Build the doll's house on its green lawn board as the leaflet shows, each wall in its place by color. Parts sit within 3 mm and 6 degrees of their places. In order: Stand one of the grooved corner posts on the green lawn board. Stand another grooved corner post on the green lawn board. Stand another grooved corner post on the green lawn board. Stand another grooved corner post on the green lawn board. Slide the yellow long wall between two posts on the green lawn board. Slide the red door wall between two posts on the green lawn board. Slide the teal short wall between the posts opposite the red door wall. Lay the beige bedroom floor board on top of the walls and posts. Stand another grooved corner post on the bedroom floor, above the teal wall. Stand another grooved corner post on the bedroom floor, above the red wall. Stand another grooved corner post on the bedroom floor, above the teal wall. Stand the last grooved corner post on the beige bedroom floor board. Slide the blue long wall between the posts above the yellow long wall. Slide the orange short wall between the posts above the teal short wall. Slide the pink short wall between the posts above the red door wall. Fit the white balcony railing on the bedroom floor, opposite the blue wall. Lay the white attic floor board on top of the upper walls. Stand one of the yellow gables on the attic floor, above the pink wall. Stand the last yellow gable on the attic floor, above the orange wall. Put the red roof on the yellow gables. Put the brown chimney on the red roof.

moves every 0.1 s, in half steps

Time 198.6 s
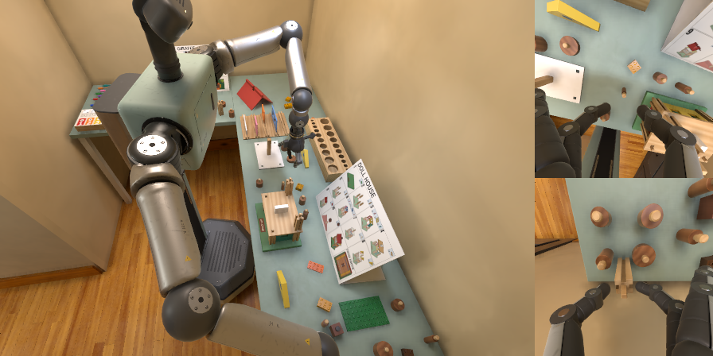C551 R530731256502599490598500522034t500472644i523599632m500524645r477599633e466621279 L532707449500600500536500407037t500528645i523397629m500473647r477398629e522599513

R496526501t500500501i500503498m500503502r500503498
R495514503r500504496
Ri500504497r500502498 L498498502
R498498502r500502498
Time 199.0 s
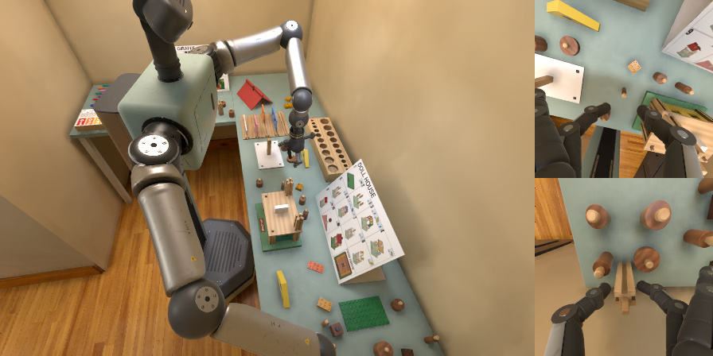C551 R530735256502599490598500522037t500472645i523602629m500527647r477602630e467623280 L532707449500600500536500407037t500528645i523397629m500473647r477398629e522599513

Ri500501499
hold
R500498502t500503500m500496500
R500498500t500505500m500494500
R500496498t500505500m500494500
